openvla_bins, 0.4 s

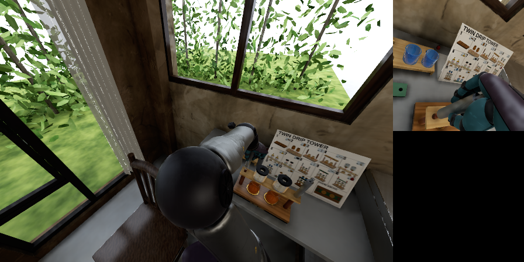R 267 133 649, -1 79 62, 90 -26 35, 14, tips 16 31 124, 23 60 125, 6 59 125, -10 43 56, -22 42 51. Base. Camera 1529, 0 -79 -62

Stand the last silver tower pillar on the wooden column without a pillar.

128 144 140 128 127 129 0 128 128 128 128 128 128 128 128 128 128 128 128 128 128 128 128 128 128
